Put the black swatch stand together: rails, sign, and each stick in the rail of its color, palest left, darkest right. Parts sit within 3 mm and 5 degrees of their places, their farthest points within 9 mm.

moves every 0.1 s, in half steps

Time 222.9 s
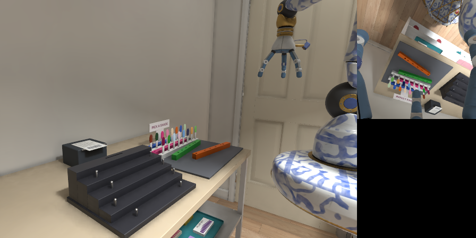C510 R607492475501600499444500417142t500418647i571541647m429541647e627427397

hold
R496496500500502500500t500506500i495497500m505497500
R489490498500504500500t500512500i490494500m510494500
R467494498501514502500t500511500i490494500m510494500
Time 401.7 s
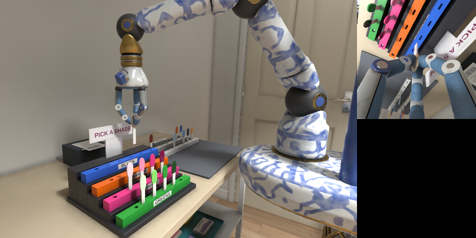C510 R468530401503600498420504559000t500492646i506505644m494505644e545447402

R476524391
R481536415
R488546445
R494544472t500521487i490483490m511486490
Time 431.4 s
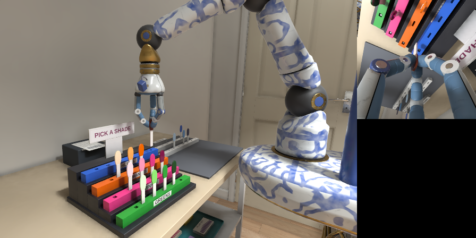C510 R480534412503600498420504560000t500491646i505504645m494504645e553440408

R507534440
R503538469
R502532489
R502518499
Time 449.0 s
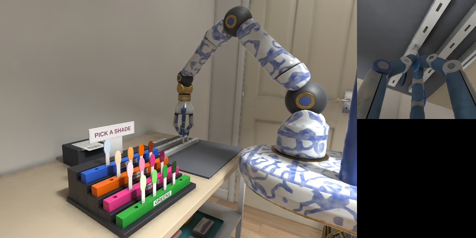C510 R510561496500600500417500555000t500493646i506506644m494506644e550450444

R499462496t500519488
R496442489t500518489i485486488
R488432473m515486488
R474432443
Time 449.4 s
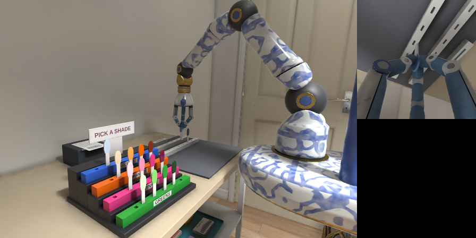C510 R508550493500600500417500555000t500493646i506506644m494506644e554445440

R462438416
R455450399499502498500t500519488i486485487m514485488
R453460392
R449468389497502499500
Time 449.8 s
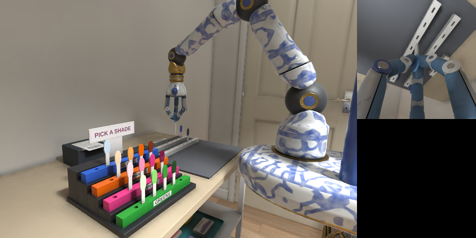C510 R498539474501600500417500556000t500492646i506505644m494506644e556440429

R450472386497502499500
R449476387497502499500i487484488m513485489
R448478385497502499500
R450480384497502497500
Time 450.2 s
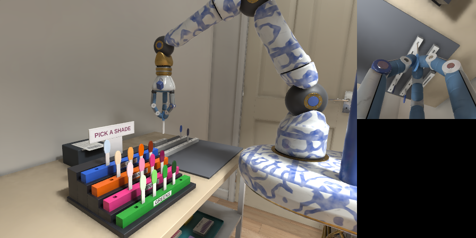C510 R487533450502600499418502557000t500492646i506505644m494505644e555439421

R450482384497502499500
R448484385497502499500
R448486385497502499500t500520487i488484488m512485489
R449490387e466524455
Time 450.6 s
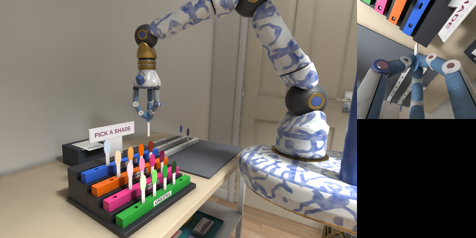C510 R475530426503600498419503559000t500492646i506505644m494505644e549442413

R450494386497502499500
R450500386t500521487i488484489m511485490
R455510397498502501500
R463522420498502501500
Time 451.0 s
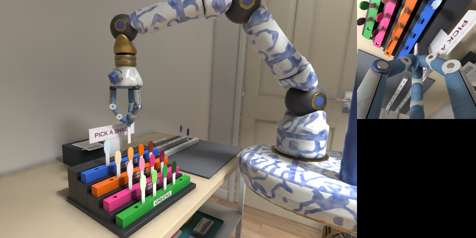C510 R464530404504600498420504560000t500492646i506505644m494505644e541450404

R476530447
R489534476i489484489m510485490
R498526494
hold
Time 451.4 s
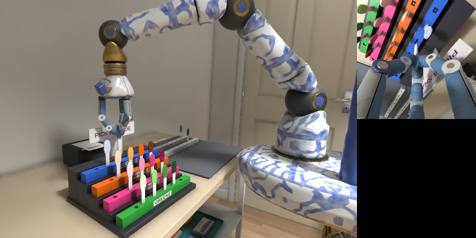C510 R460536396504600497420505560000t500492646i506505644m494505644e537454401

R501502502i490483490m509485491
R500500500
hold
R500502500
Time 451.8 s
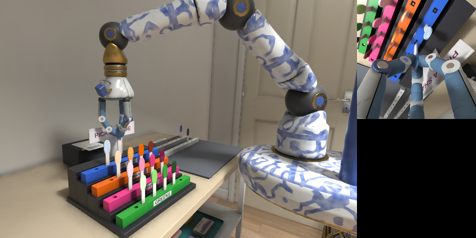C510 R460537396504600497420505560000t500492646i506504644m494505644e537454401

R502506499
R502510499t500522486i491483490m508484491
R500510500
R500510500
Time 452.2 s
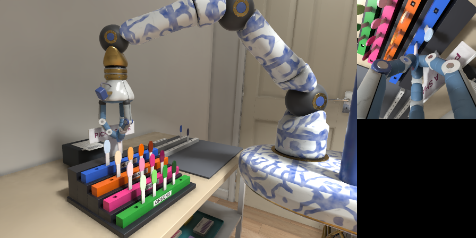C510 R460539396504600497420505560000t500492646i506504644m494505644e536454401

R500512500
R500512500i492483491m507484492
R500510500
R502510499
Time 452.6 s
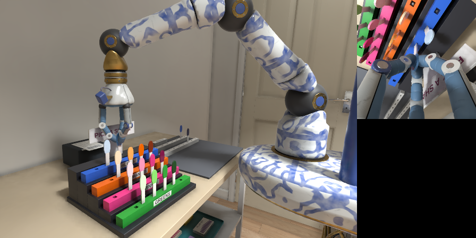C510 R460541396504600497420505560000t500492646i506504645m494505644e536455401

R501510497503502503500
R501510497503504503500
R502510499
R500508500
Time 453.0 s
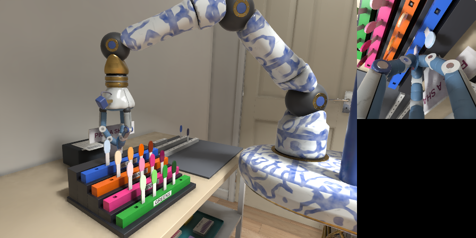C510 R460544396502600499421503562000t500492646i506504645m494505644e536455400

R500504500
Rt500523485
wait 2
Rt500514492i495490495m505491496
Rt500503499i499498499m501498499
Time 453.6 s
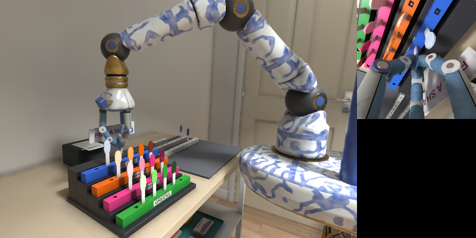C510 R460544396502600499421503561000t500491647i506505645m494505645e536455400

Rt500499500i501500500m499500500
R500500500t500499500i501501500m499501500
Rt500499499i502501500m498501500
R500498500501500502500t500498499i503501500m497501500
R500486500t500491499i508504500m492504500
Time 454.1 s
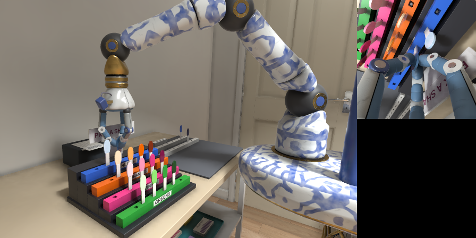C510 R460544396502600499421502562006t500488647i508506645m492507645e536455400

R503472501t500484499i514507501m486507501
R501452504t500487500
R504438509
R509438531t500499501i504501501m496501501
